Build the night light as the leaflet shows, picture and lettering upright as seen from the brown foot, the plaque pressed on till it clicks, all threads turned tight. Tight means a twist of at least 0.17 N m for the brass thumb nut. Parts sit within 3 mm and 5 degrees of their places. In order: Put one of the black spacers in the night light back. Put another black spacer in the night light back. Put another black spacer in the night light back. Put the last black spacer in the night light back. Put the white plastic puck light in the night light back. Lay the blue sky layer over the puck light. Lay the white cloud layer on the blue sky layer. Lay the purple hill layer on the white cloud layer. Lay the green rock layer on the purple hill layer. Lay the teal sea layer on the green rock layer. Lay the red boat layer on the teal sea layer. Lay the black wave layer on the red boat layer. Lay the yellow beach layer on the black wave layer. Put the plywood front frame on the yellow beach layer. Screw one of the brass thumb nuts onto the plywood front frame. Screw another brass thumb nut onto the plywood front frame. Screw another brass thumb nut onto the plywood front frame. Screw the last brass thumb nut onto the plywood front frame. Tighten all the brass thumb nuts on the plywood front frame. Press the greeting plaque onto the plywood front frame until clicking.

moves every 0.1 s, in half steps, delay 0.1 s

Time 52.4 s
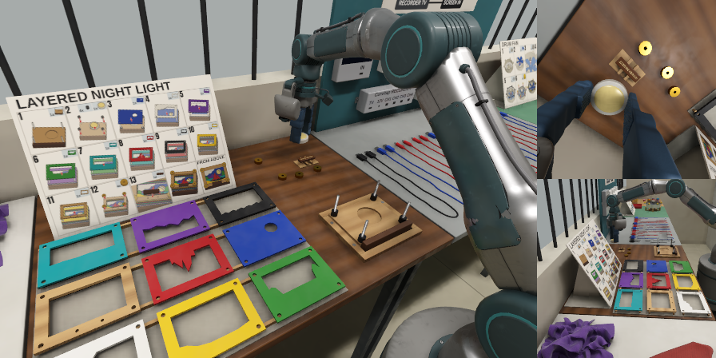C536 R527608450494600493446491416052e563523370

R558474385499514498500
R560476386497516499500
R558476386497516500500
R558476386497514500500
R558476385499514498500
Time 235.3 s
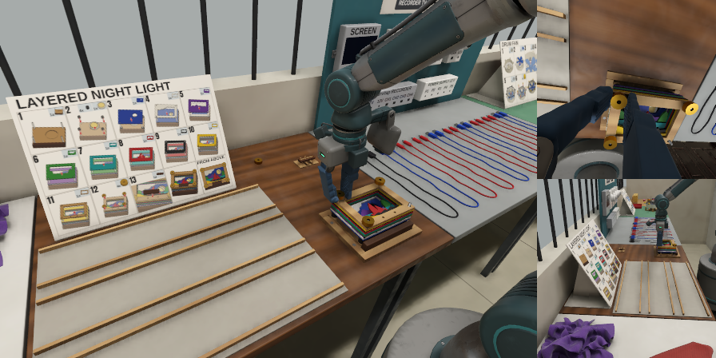C536 R548606385513599505590486541023e580487316

R499500483501622498500
R495500484502622498500
R492500485500624500500
R491500486500624500500
R488500489500624500500
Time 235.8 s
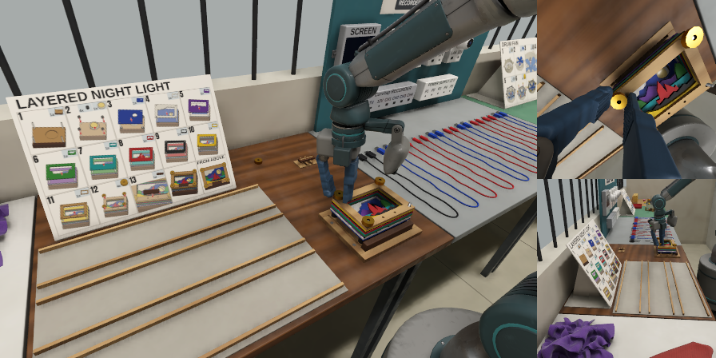C536 R548606382512599492582486445023e579488319

R486500492500622500500
R484500495500622500500
R484500499500624500500
R484500503500624500500
R484500504500624500500
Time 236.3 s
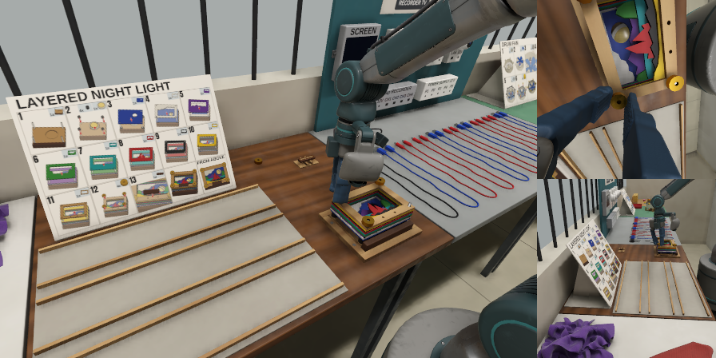C536 R545606381498599486486486402023e580488320

R486500508502622499500
R489502509502622499500
R492502512501624501500
R495502513502624501500
R500502513502624501500
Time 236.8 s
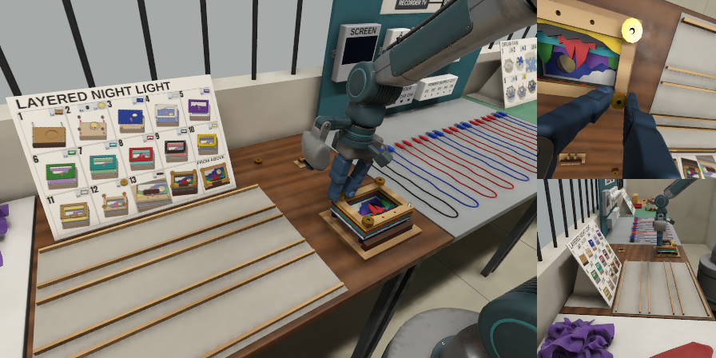C536 R542606383487599496406486470023e583487316

R503502512500622500500
R506502511500618500500
R508502510502614499500
R509502506502614499500
R513502504501612499500
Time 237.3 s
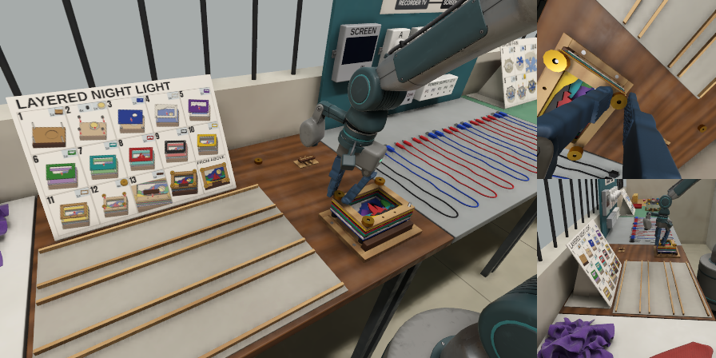C536 R543606386490599510430486570023e584486312

R513502502501614498500
R513502499501616498500
R515500497502618498500
R514500493502622500500
R511500493502596500500
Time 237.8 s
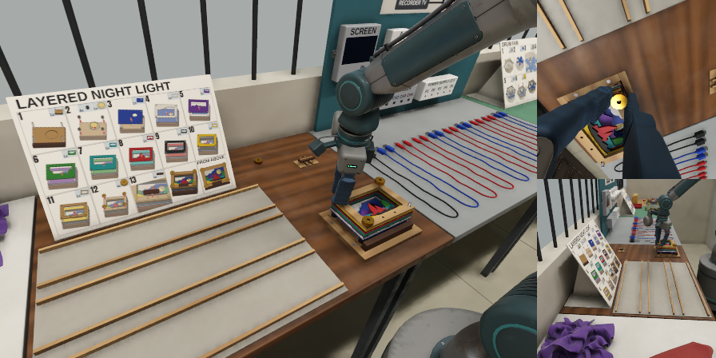C536 R546606387504599513525486596023e582486313

R506500495502548499500
R502500496500514497500
hold
hold
hold
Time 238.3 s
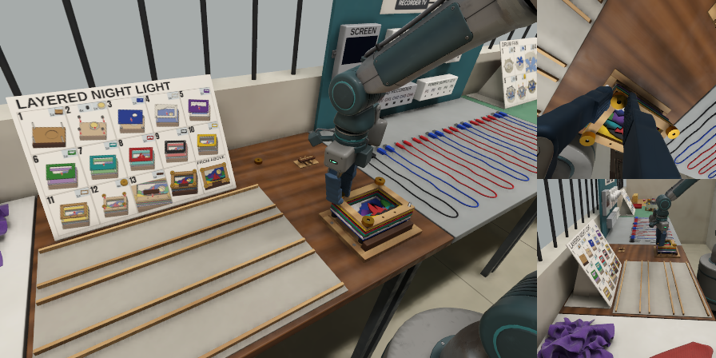C536 R547606386509599510563486576023e581486314

R502502499500500500510
hold
hold
hold
R497496500500474500500
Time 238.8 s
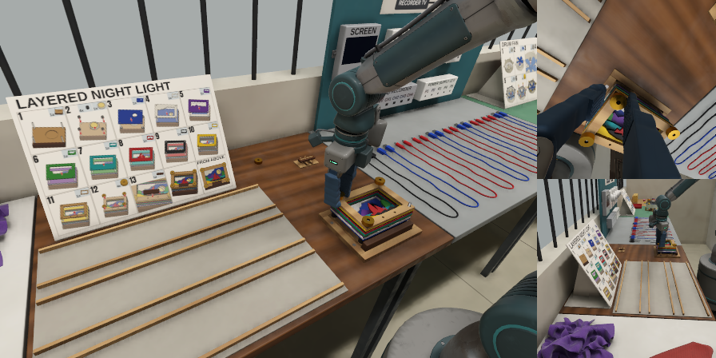C536 R548607387509599510563486576033e581486314

R492496506500426500500
R487496509501392502500
R487496504501382502500
R485496497499384502500
R486498494500386502500
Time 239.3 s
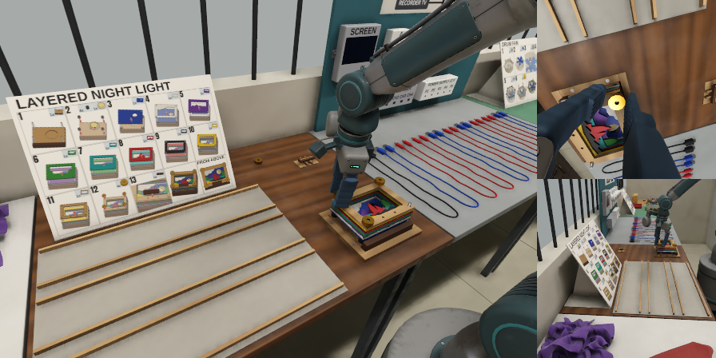C536 R545607388499599514491486599033e583486313

R487498493500388502500
R489498489499388502500
R490498486499388502500
R493498484499384501500
R494496483499380503500
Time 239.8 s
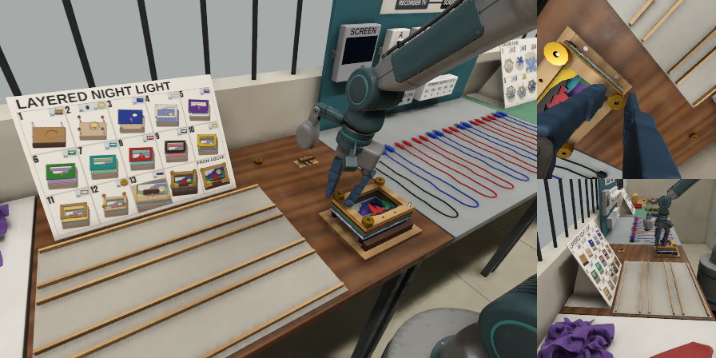C536 R542607386488599507411486544033e584486313

R500496483499378503500
R504498481498378502500
R508500483500378500500
R510498484500376500500
R513496487499376502500
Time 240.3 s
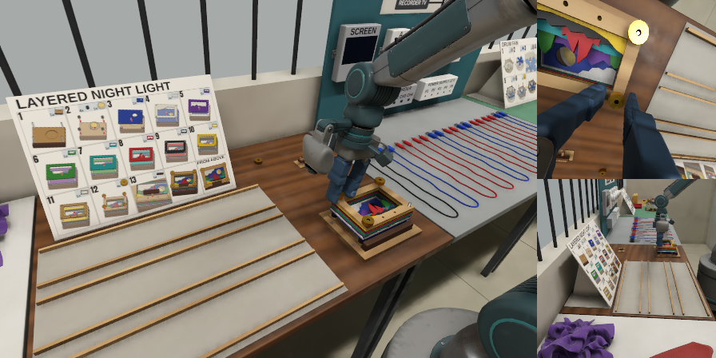C536 R542607382489599492422486439033e582487317

R515498490499378501500
R517498494500378500500
R518498498500378500500
R518498502500378500500
R518498504500378500500
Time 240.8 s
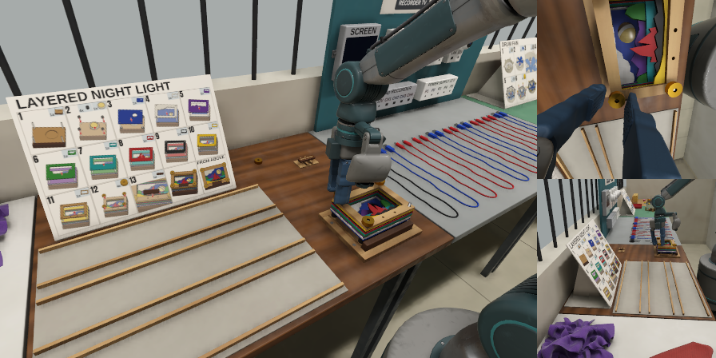C536 R546606380502599486521486403033e580488320

R516498508499378497500
R514498511498380499500
R509498514500380500500
R506498513501378502500
R500498513501378502500
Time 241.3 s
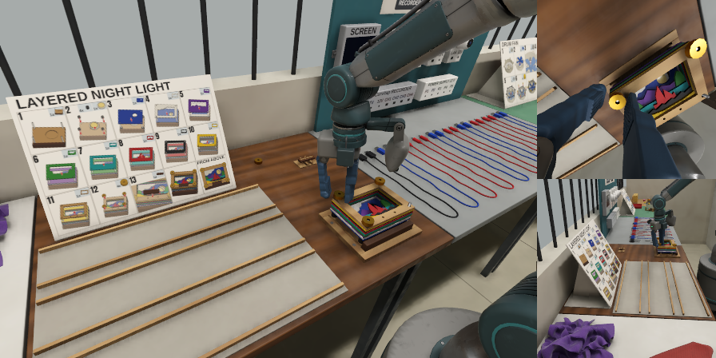C536 R549607383514599496596486477033e579488319

R496500513500386500467
R495500508500428500500
R497498501502472501500
hold
R501498498500510500500
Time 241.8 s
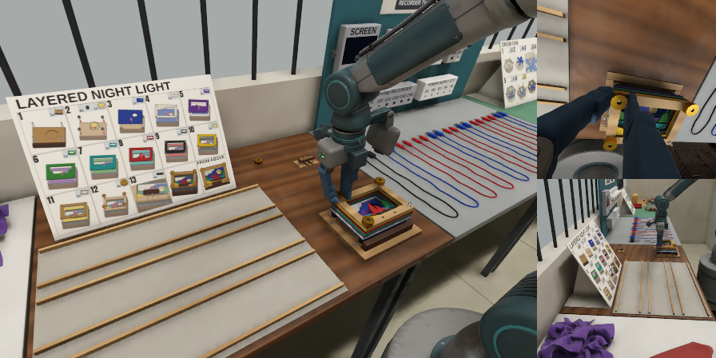C536 R548607385513599506590485542022e580487316

R501498494500552500500
R501498487500596500500
R500498485502618501500
R497498486502624500500
R494498487500624498500
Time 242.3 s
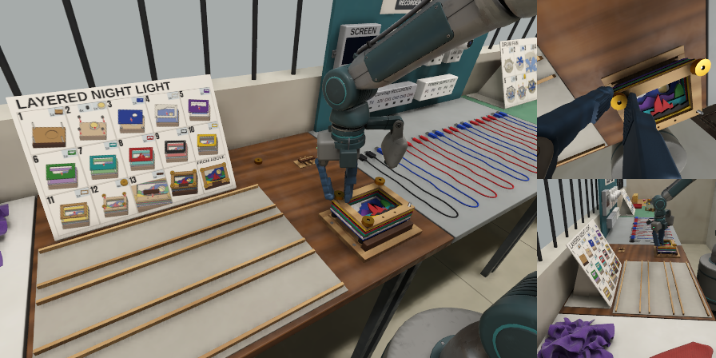C536 R548607383513599496596486475022e579488318

R491498488499622498500
R491498490500622500500
R488498492501622499500
R487498495501622498500
R486498498500622500500
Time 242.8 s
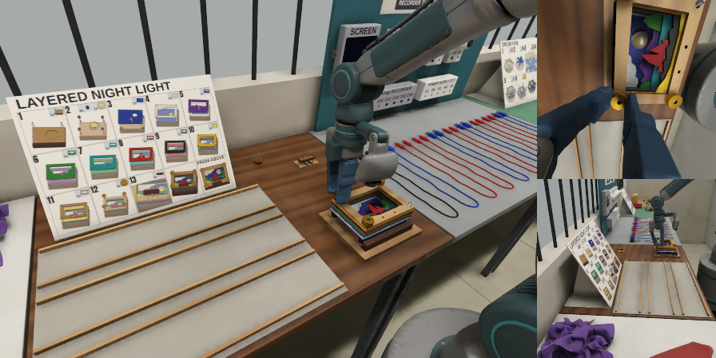C536 R546607381503599486519486403022e579488321

R486498501500622500500
R486498502500622500500
R489498504500622500500
R490498507500622500500
R493498510501622499500
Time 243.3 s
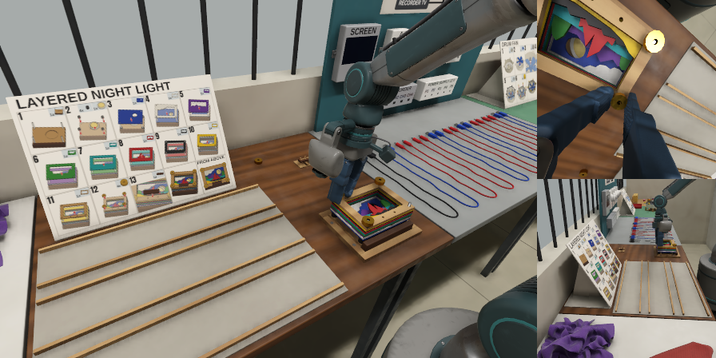C536 R543607382488599491421486441022e582487318

R497498510501622498500
R499498510503620499500
R501498510502618500500
R503498510502614500500
R507498508502612499500
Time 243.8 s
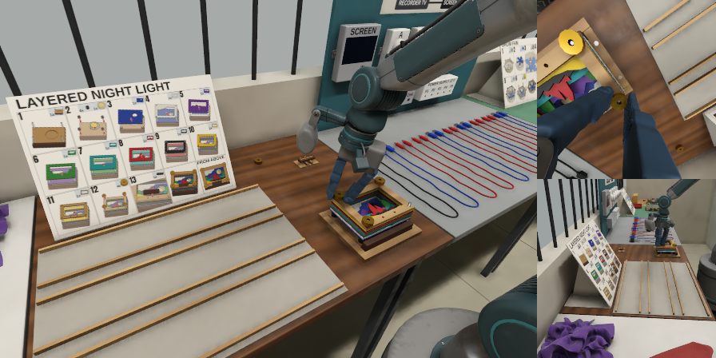C536 R543607386488599507411486544022e584486313

R509498506502612499500
R510498504501610499500
R511498502501612498500
R512498498501614498500
R513498496502616498500
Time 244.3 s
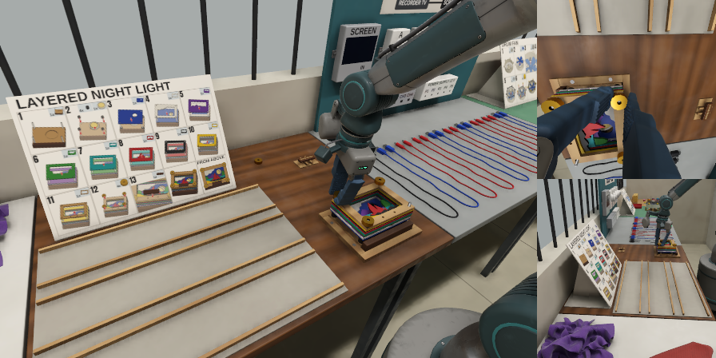C536 R545607387499599514492486599022e583486312

R512498494502620498500
R511498493502600500500
R504498496502552499500
hold
hold
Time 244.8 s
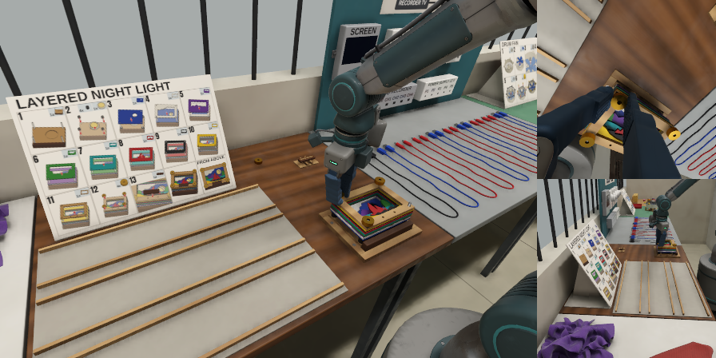C536 R547607386509599511563486576022e581486314

R502498499500500500511
hold
hold
hold
R499498498502494499500
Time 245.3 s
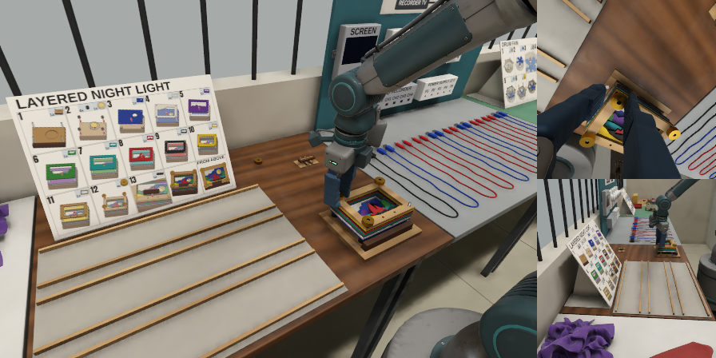C536 R547607387509599511563486576033e581486314

R495498504500456500500
R491496508498408501500
R488496508498384501500
R488498502501382502500
R485498496500384502500
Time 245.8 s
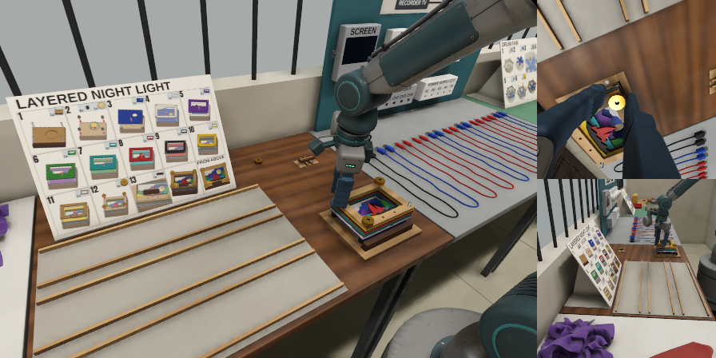C536 R545607388501599514504486599033e582486313

R486496493500386502500
R488498492499388502500
R490498488499390502500
R491498485499388502500
R493496482500382503500
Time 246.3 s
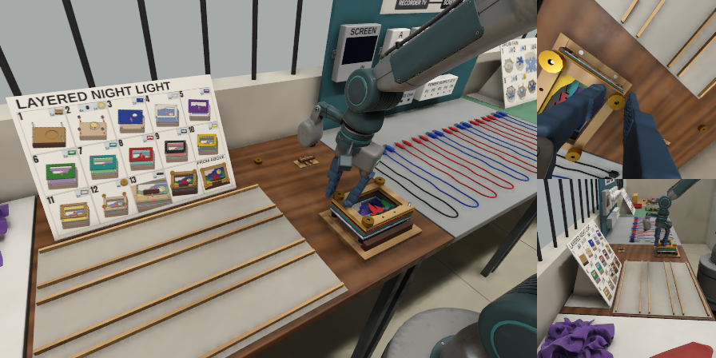C536 R542607387490599509423486563033e583486313

R497498481499378503500
R502498483499376502500
R505498484500378500500
R507498483500378500500
R512498483499378502500
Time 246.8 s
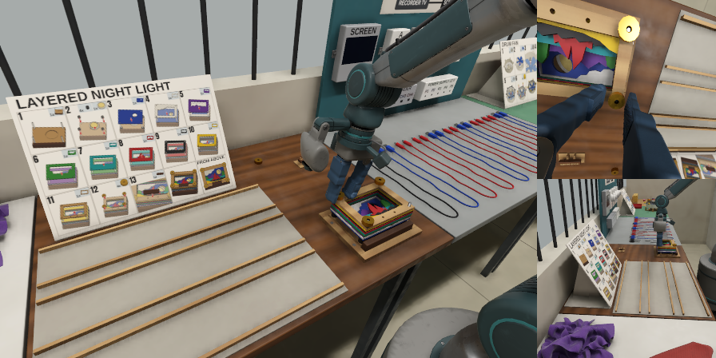C536 R542607382488599494414486450033e583487316

R514498488497378500500
R518498493499378498500
R518498495500378500500
R518498497498378501500
R518496501498378500500
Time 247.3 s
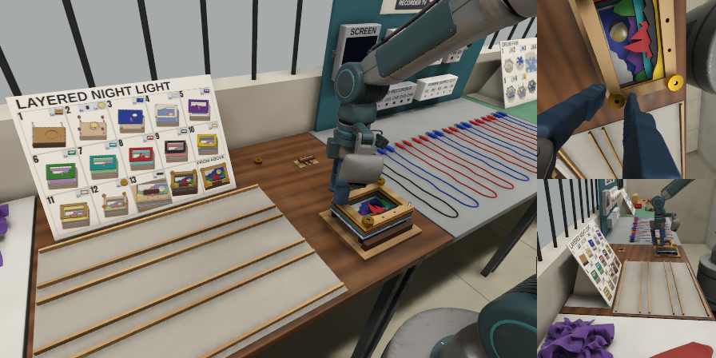C536 R546607380500599486508486401033e580488320

R515498507500378500500
R516498509500378500500
R513498512500378500500
R509498513500378500500
R503498514500378500500
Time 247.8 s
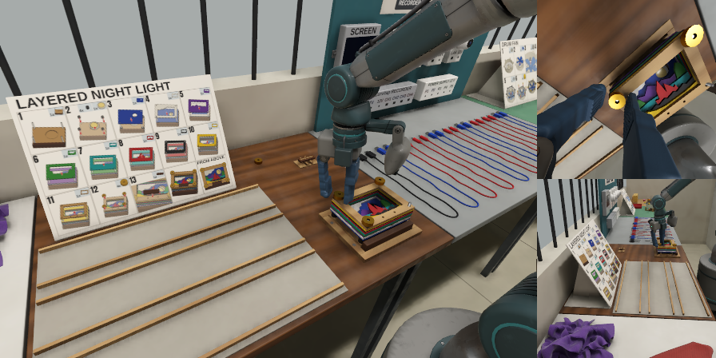C536 R549607382513599493588485454033e579488319

R497500513501378502500
R494500510500402502467
R497498505500448500500
hold
hold
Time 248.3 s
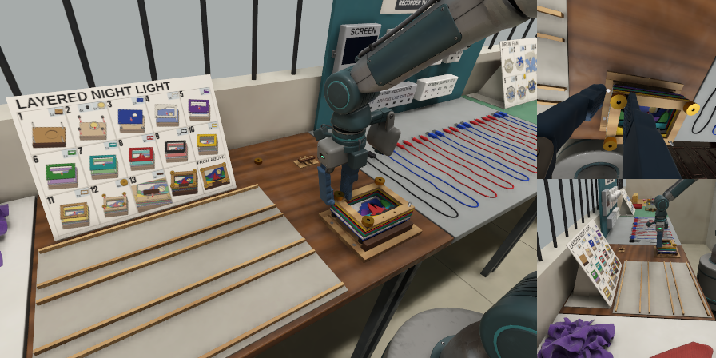C536 R548607385514599505590485541029e579487317

hold
hold
R502498496502522501500
R502498490502570501500
R501498486500608500500
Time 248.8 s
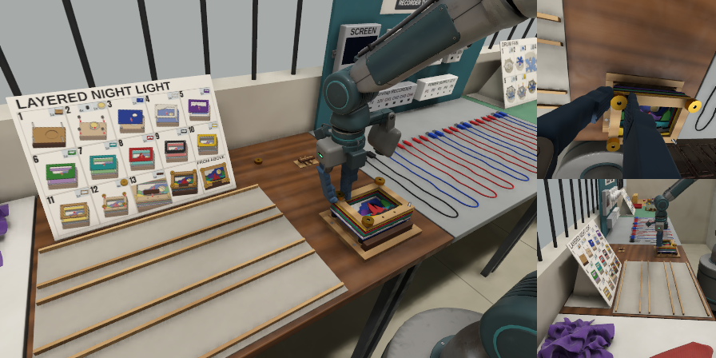C536 R548607385514599504594486530022e579487317

R499498484500620500500
R496498484500622500500
R492498485500622498500
R491498487499622498500
R488498489500622500500
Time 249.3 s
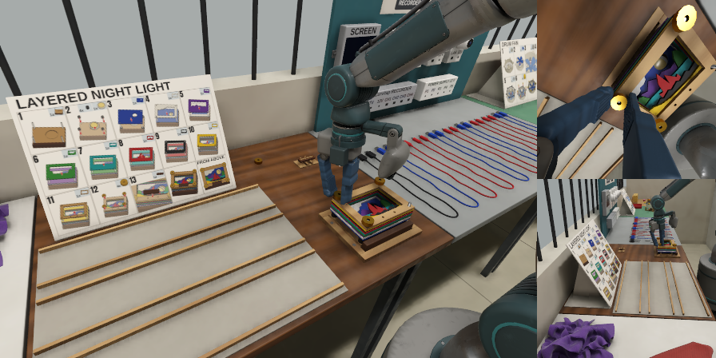C536 R548607382510599490569486429022e578488320

R486498492500622500500
R485498495501622498500
R486498499500622498500
R486498502500622500500
R486498503500622500500
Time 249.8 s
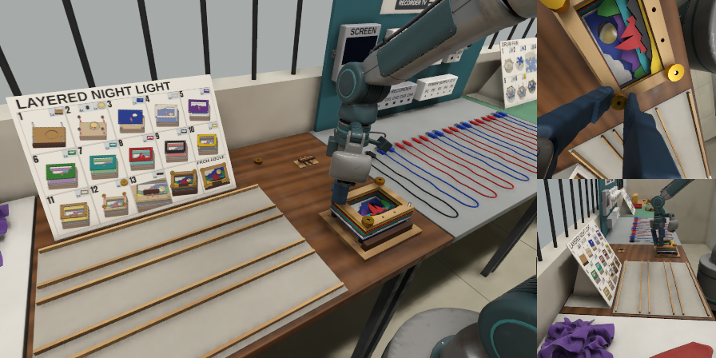C536 R544607381495599487466486407022e580488320

R487498506500622500500
R491498508503622500500
R494498511503622500500
R497498512500620500500
R500498510500618500500
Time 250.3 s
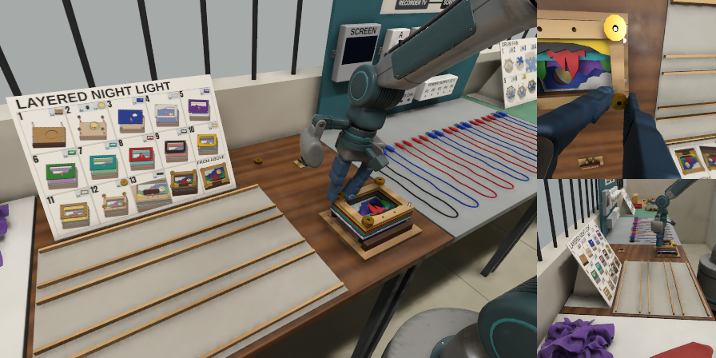C536 R542607384486599499401486490022e583486316

R502498510502616498500
R506498509502614498500
R508498507502612499500
R509498506502610499500
R510498504501610498500
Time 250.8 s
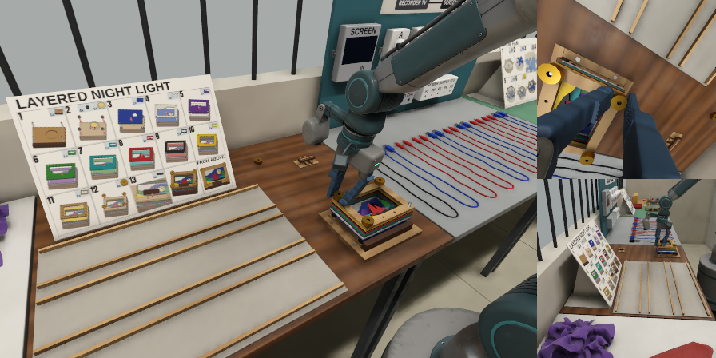C536 R543607387492599511443486581022e584486312

R513498501503614499500
R513498498503616499500
R515498496502618498500
R513498493502616498500
R509498495501582497500
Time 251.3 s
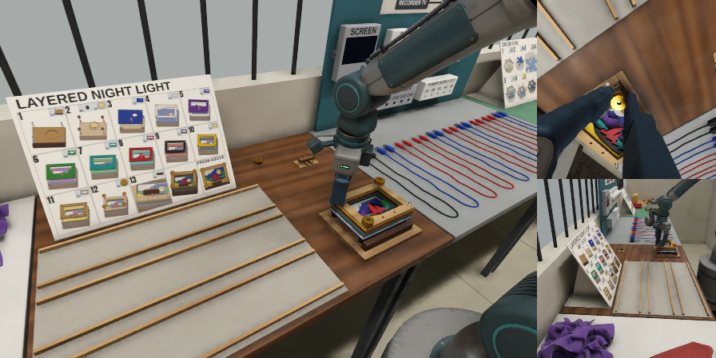C536 R547607387506599513542486590022e582486313

hold
R502498499502506499500
hold
hold
R502498499502500499511
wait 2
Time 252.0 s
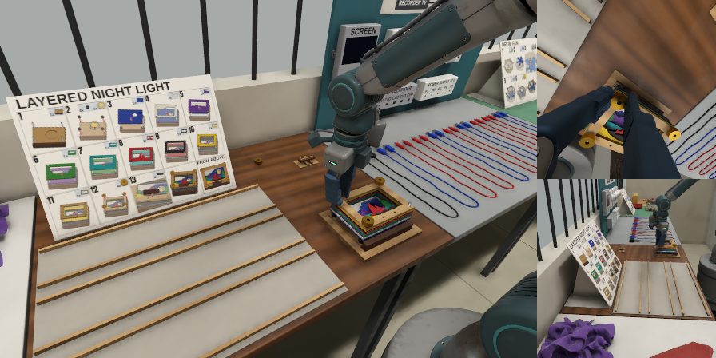C536 R547607387509599510563486576022e581487315

hold
R500498497500496500500
R497496503498460501500
R492496506498414501500
R488496508501386502500
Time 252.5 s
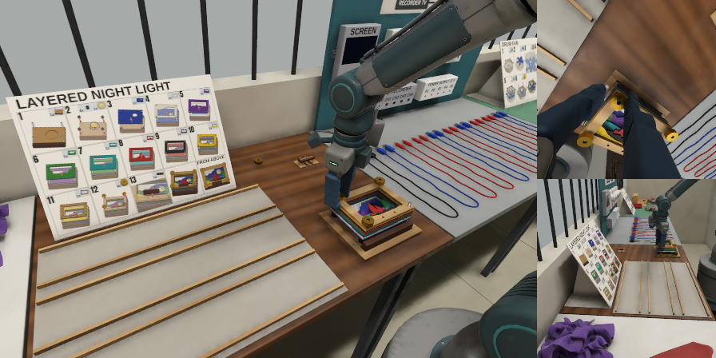C536 R547607387508599511554486583033e581486314

R486496503501382502500
R485496496500384502500
R486498493500386502500
R488498491499388502500
R490498488499388502500
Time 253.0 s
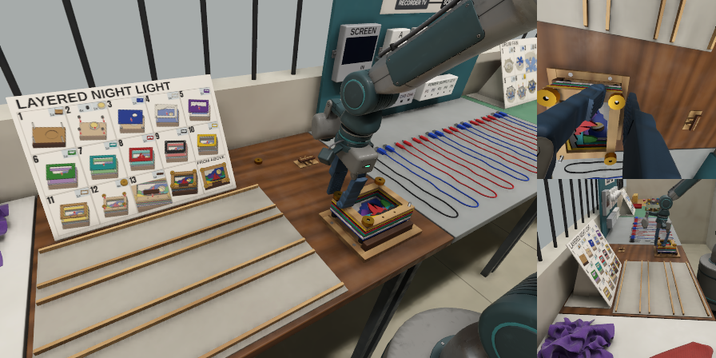C536 R543607388494599513456486589033e583486312

R491498485499388502500
R494498484498384501500
R496498484498378501500
R501496483499376502500
R505498482500378502500
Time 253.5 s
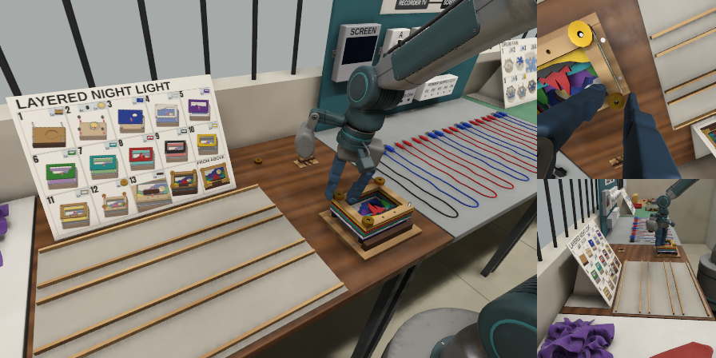C536 R541607384486599501401486505033e583486315

R507498483500378502500
R511498485500378500500
R514498488498378499500
R516498491500378500500
R518498495498378501500
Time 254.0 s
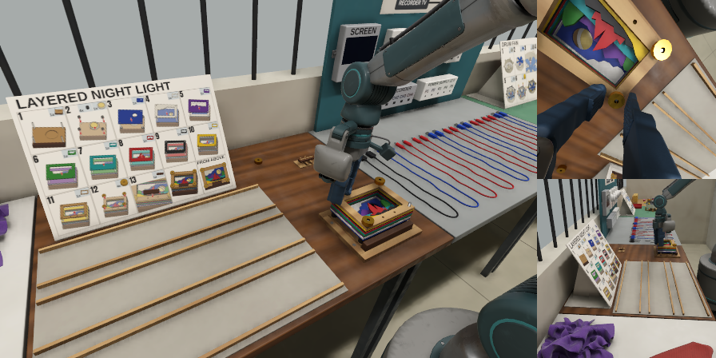C536 R543607380493599488452486413033e581487319

R520496498498378501500
R518498503500378500500
R515498505500378500500
R514498508500378500500
R513498512500378500500
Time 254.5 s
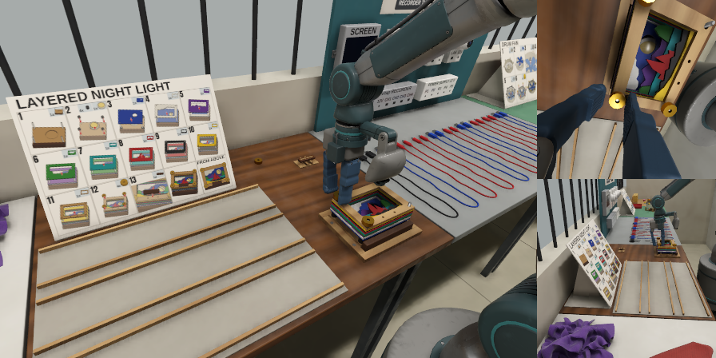C536 R547607381508599488558486419033e579488320

R509498513500378500500
R503498514500378500500
R497498513500378500500
R495500510500398500467
R497498506502444500500
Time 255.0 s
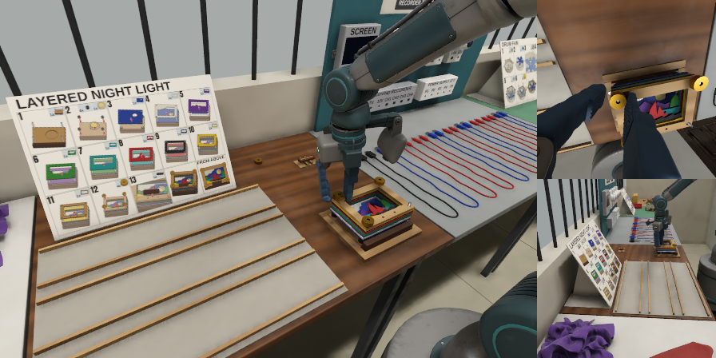C536 R549607384514599501597486517033e579487317

R497498501502482501500
hold
hold
hold
R502498496500520500500
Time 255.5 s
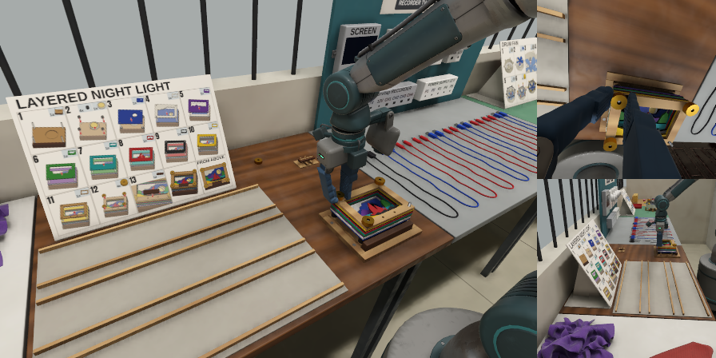C536 R548607385514599506590485541022e580487316

R502498490500566500500
R501498486500604500500
R500498484500620500500
R496498484500622500500
R493498485500622500500
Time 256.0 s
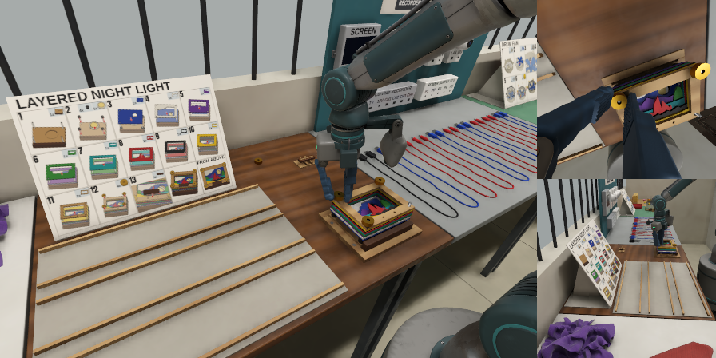C536 R548607383514599497597486479022e579488319

R491498486500622500500
R489498489500622500500
R486498491501622498500
R487498496501622498500
R486498499500622500500
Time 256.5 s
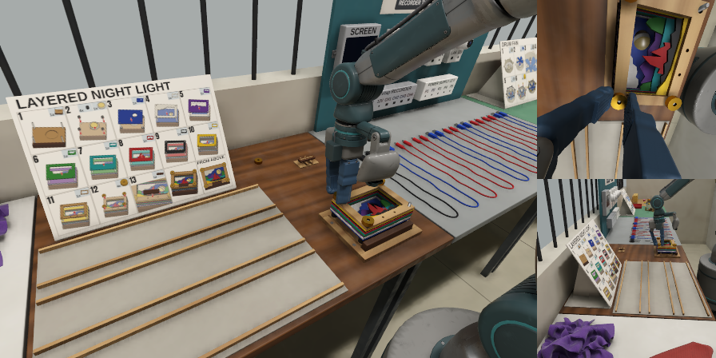C536 R546607381503599486523486404022e579488321

R486498500500622500500
R486498503500622500500
R487498506502622499500
R491500507503622500500
R494500511503622500500
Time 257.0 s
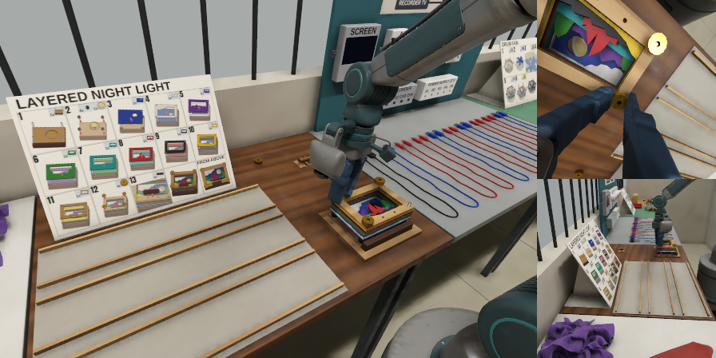C536 R543607382490599490431486429022e582487318

R496500512500622500500
R500500510500618500500
R502500510502616498500
R504500509502614498500
R508500508502612499500
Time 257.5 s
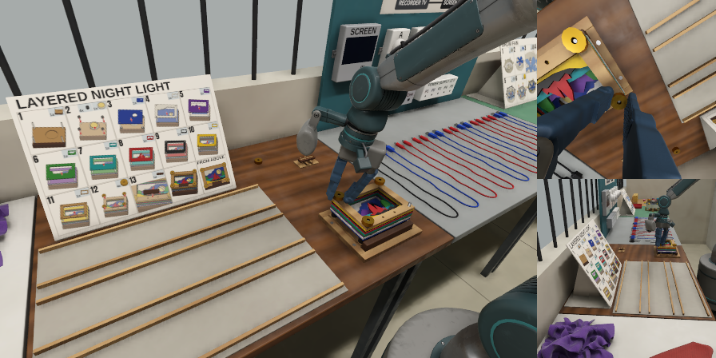C536 R543607385487599506409486540022e584486313

R509500506502610499500
R510500504501610499500
R511500502501614498500
R513500500503616499500
R513498496502618498500
